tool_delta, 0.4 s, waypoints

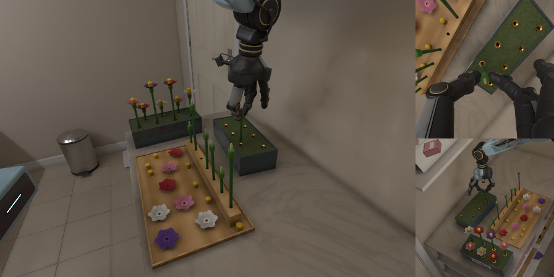R 91 284 629, -8 99 14, 62 -6 78, 10, tips 0 -18 175, 30 95 176, 0 15 177, -30 95 176. Camera 479, -3 51 86, 100 5 0

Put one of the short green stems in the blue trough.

R494498538500500500490t500513495i500500500m500480491r500500500
